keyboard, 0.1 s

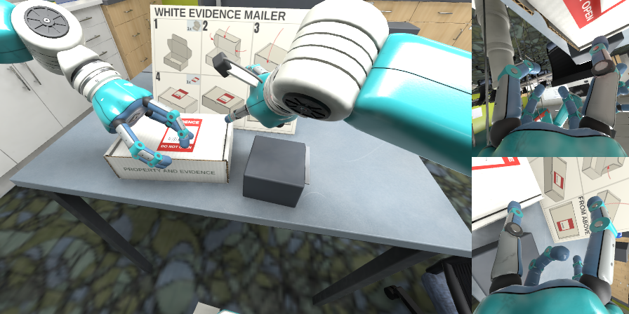R 47 201 325, -12 64 76, 94 -18 30, 123, tips 0 -64 128, 72 0 123, 0 73 123, 17 0 79. L -105 221 225, 67 65 -35, 17 33 93, 88, tips 0 78 121, 30 0 123, 0 -23 123, -28 0 123. Base. Head 14 46. Camera 352, 0 72 70, 100 0 0

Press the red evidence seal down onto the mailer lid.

R> x1 L> x2
